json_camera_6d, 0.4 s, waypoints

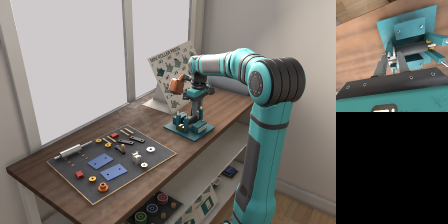R 135 -4 1423, -1 88 48, -66 35 -67, 28. Camera 740, 2 -88 -47
{"arm": {"position": [0.135, -0.004, 1.423], "rotation": [0.753, 0.320, -0.574, -0.658, 0.353, -0.665], "gripper": 0.028}}

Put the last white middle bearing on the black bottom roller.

{"arm": {"position": [0.135, -0.027, 1.411], "rotation": [0.753, 0.321, -0.574, -0.658, 0.352, -0.666], "gripper": 0.028}}
